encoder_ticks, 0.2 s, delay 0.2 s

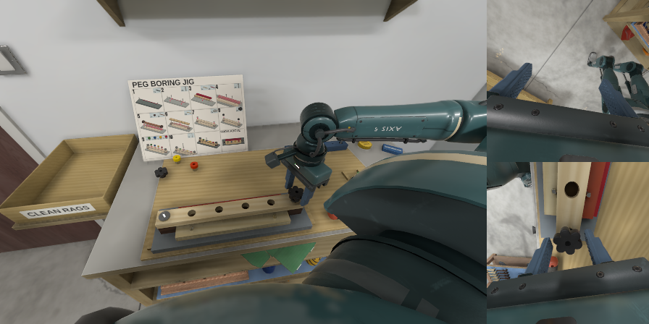R joints 58 96 -66 139 -93 83 142, 269 -348 106, 0 0 -100, 99 -14 0, 53. L joints 48 113 -31 107 110 -103 5, 271 514 289, 0 0 -100, 0 -100 0, 110. Torso joints 422. Base. Head -36 42. Camera 97 -49 497, 60 -44 -67, -59 -81 0
2711,3144,1302,3630,990,2991,3663,53,2592,3332,1692,3268,3305,879,2102,110,422,0,0,2048,1640,2525

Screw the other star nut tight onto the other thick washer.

2754,3021,1376,3592,1021,3125,3519,57,2591,3330,1693,3267,3304,878,2102,110,422,0,0,2048,1640,2525
